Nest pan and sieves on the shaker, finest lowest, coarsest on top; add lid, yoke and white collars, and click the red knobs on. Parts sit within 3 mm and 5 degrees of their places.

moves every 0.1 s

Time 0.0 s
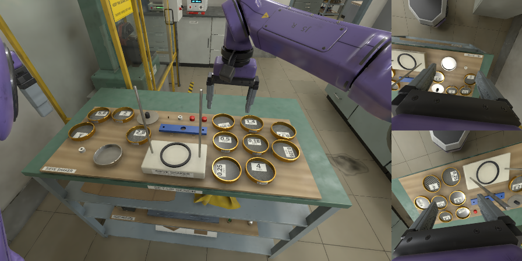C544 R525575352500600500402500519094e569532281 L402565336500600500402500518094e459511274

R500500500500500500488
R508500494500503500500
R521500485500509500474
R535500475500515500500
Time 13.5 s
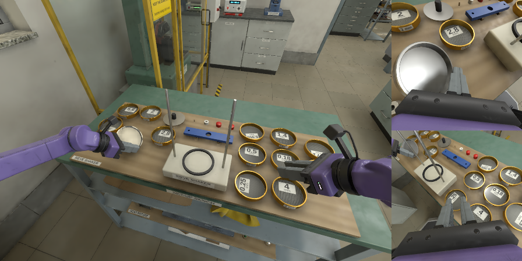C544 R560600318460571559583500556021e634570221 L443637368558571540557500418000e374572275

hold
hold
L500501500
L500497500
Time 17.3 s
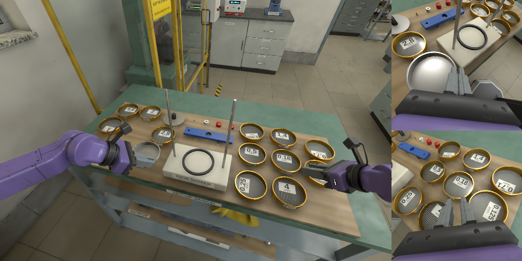C544 R596626334471571564591500541021e634576219 L467622338564571530542500409005e370579265

R524527510 L552493444500509499500
R513517505 L557494453500510499500
R506510502 L563496465500510499500e518461548
L567498485500510500500e532449566
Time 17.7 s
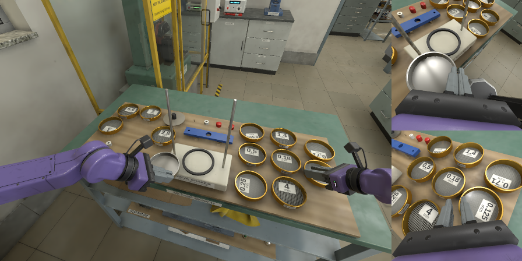C544 R600632336473571565592500539021e635575221 L485621324566571523533500406005e373572272

L568499502500510500500e546451573
L564500521500509499500
L556500533500508499500
L542503533500507499500
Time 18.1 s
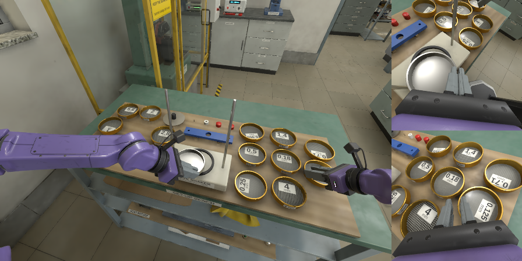C544 R600632336473571565592500538021e634575221 L503621329568572516523500403005e387559293

L528506527
L515505517
L507503509501501499500
L502501504
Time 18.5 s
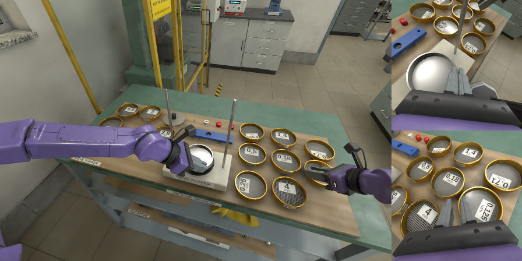C544 R600632336473571565592500538021e634575221 L509622335569571514520500402005e395558300

R500499500
hold
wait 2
L500503500
R500501500 L500506500
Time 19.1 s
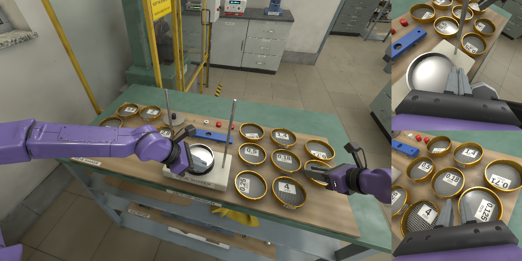C544 R600632336473571565592500538021e634575221 L509623335569571514520500402005e396558301

R500507500 L500508500
R500513500 L499508500
R500516499 L499507500
R500514499 L500505500
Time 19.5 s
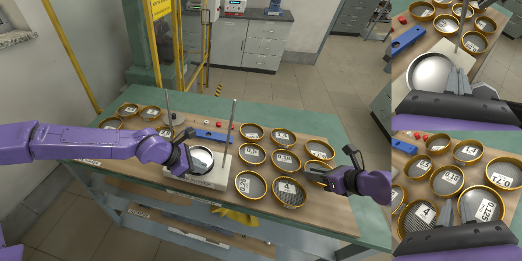C544 R600635336473571565592500538021e634575222 L509625335569571514520500402005e396559301

R500509499 L500503500
hold
hold
R500501500500500500479 L500501500500500500515
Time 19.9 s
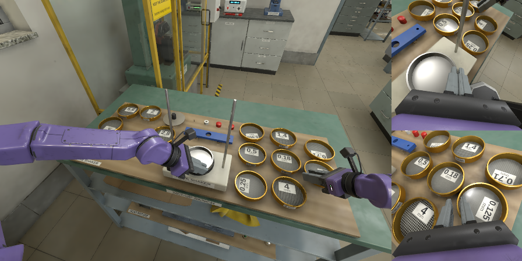C544 R601637336473571565592500538021e634575222 L509626335569571514520500402005e396559301

hold
R500500500
hold
hold
hold
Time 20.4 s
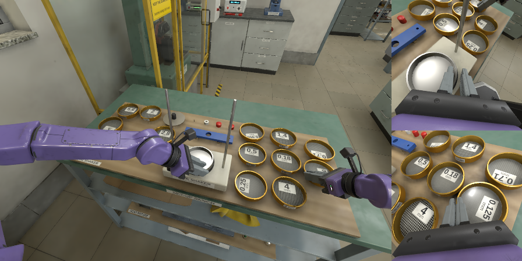C544 R600637336473571565592500539005e634575222 L509626335569571514520500402020e396559301

R500484500 L494485500
R497469499 L486473500500499500500
R482458497501501499500 L467473504500497500500
R465458492501502499500 L447483507500495500500
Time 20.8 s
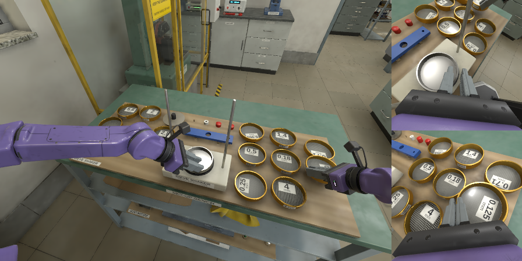C544 R598629336473571565592500538005e634575220 L503620336569571516522500402020e391559297

R447468489 L433495514500493500500
R436479487500502500500 L427502520500493500500
R430487486500502500500 L427506526499493500500
R428491485500503500500 L429508532499492500500
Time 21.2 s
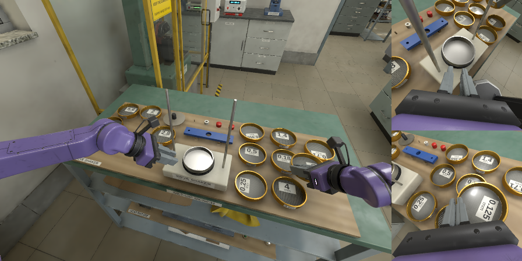C544 R579622332475571566594500535005e635572223 L482619343568570521529500404020e379566283

R427492485 L432509538499492500500
R426492484500503501500 L435509543500492500500
R426492485 L436509547500492500500
R426493484500503501500e477466561 L437509549500492500500
